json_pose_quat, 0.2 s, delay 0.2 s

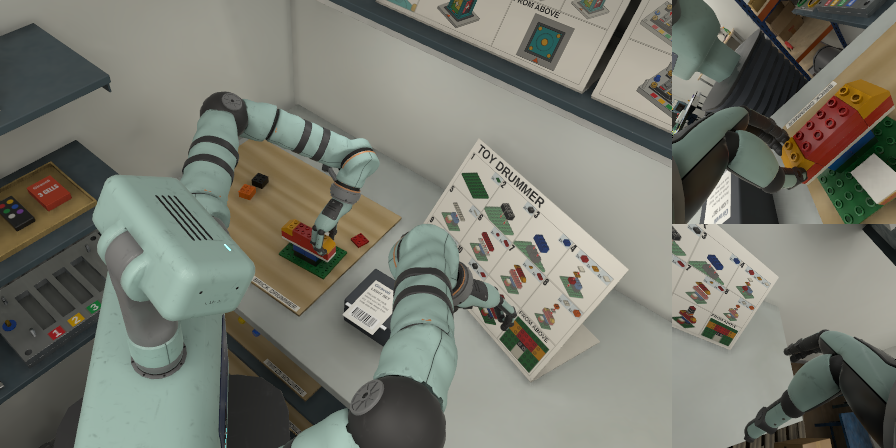R 461 85 326, 0 0 -100, 100 0 0, 81, tips 13 -10 103, 18 89 104, 3 90 105. L 269 471 94, 0 0 -100, 64 77 0, 26, tips 13 -19 104, 18 -57 105, 3 -58 105. Base. Camera 194 -455 1140, 7 68 -73, 100 -9 1
{"right": {"position": [0.461, 0.085, 0.326], "rotation": [0.001, -0.707, -0.707, 0.002], "gripper": 0.081, "thumb": [0.013, -0.010, 0.103], "index": [0.018, 0.089, 0.104], "middle": [0.003, 0.090, 0.105]}, "left": {"position": [0.269, 0.471, 0.094], "rotation": [0.001, 0.342, 0.940, -0.001], "gripper": 0.026, "thumb": [0.013, -0.019, 0.104], "index": [0.018, -0.057, 0.105], "middle": [0.003, -0.058, 0.105]}, "base": [0.000, 0.000, 0.000]}

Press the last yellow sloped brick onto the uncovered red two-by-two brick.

{"right": {"position": [0.461, 0.086, 0.326]}, "left": {"position": [0.269, 0.471, 0.087], "rotation": [0.001, 0.342, 0.940, -0.002], "gripper": 0.011, "thumb": [0.015, -0.041, 0.098], "index": [0.017, -0.042, 0.100], "middle": [0.004, -0.051, 0.102]}}
